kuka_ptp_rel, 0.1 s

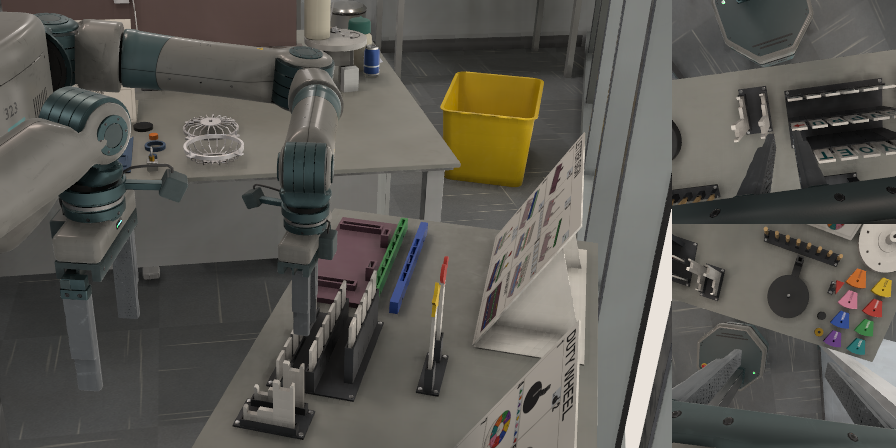R joints 104 79 -80 138 -70 103 -118, 363 -383 331, 0 0 -100, 0 -100 0, 128. L joints 84 11 -92 99 84 -88 79, 543 -44 149, 0 1 -100, 15 99 1, 26. Torso joints 736. Base. Camera 682 -1197 921, -7 88 -46, 100 9 2

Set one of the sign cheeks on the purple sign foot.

R: PTP_REL {A1 0.02, A2 -0.09, A3 0.01, A4 0.02, A5 0.03, A6 0.01, A7 0.11}
L: PTP_REL {A1 -0.51, A2 -0.83, A3 -0.44, A4 -0.68, A5 -0.52, A6 0.44, A7 0.24}
